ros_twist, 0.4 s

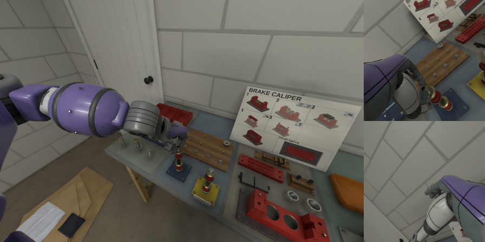R 459 -226 468, 37 92 -9, 91 -35 21, 96, tips 15 -12 123, 21 106 124, 4 106 125, -13 107 122. L 412 138 155, 0 0 -100, -94 33 0, 4, tips 18 -33 106, 19 -59 108, 7 -45 63, -10 -42 56. Base. Camera 142 28 522, 74 26 -63, 33 -94 0

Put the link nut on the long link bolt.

right_twist: {linear: {x: 0.000, y: 0.000, z: 0.000}, angular: {x: 0.00, y: 0.00, z: 0.00}}
right_gripper: {position: 0.096}
right_thumb: {thumb_x: 0.000, thumb_y: 0.000, thumb_z: 0.000}
right_index: {index_x: 0.000, index_y: 0.000, index_z: 0.000}
right_middle: {middle_x: 0.000, middle_y: 0.000, middle_z: 0.000}
right_ring: {ring_x: 0.000, ring_y: 0.000, ring_z: 0.000}
left_twist: {linear: {x: -0.002, y: 0.001, z: -0.003}, angular: {x: 0.00, y: 0.00, z: 0.93}}
left_gripper: {position: 0.000}
left_thumb: {thumb_x: 0.001, thumb_y: -0.005, thumb_z: -0.002}
left_index: {index_x: 0.000, index_y: 0.006, index_z: -0.003}
left_middle: {middle_x: 0.000, middle_y: 0.000, middle_z: -0.002}
left_ring: {ring_x: 0.000, ring_y: -0.002, ring_z: -0.002}
cmd_vel: {linear: {x: 0.000, y: 0.000}, angular: {z: 0.000}}
